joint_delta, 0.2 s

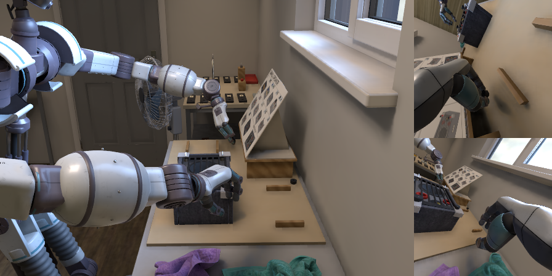R joints 88 76 -99 113 129 -11 -55, 631 -267 1037, 32 35 -88, 59 66 47, 36, tips 21 29 153, 34 86 155, 9 86 154. L joints 56 70 -60 81 121 -50 -114, 686 503 914, 51 0 -86, 2 100 1, 8, tips 22 -38 153, 24 -77 156, 9 -54 83. Torso joints 551. Base. Camera 606 -1193 1588, -2 93 -37, 100 1 -3

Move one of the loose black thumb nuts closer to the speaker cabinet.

R502500499499499500501500t500499500i500501500m500501501 L504531480594473546568492t501494499i501506499m500500501 B500500500
